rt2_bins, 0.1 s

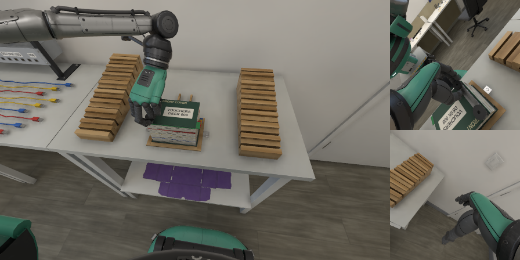R 404 -404 258, 1 1 -100, 100 0 1, 96, tips 15 -12 123, 21 106 124, 4 106 125, -13 107 122, -28 104 102. L 429 187 124, -1 -1 -100, 95 -32 0, 28, tips 15 -25 124, 24 -68 126, 7 -68 126, -10 -41 60, -22 -41 54. Base. Head 8 45. Camera 144 11 463, 59 10 -80, 14 -99 -2

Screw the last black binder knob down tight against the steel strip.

0 128 128 128 128 128 128 0 128 128 128 128 128 128 128 128 128 128 128 128 128 128 128 128 129 129 128 128 135 180 128 128 128 128 128 128 128 128 128 128 128 128 128 128 128 128 128 128 128 128
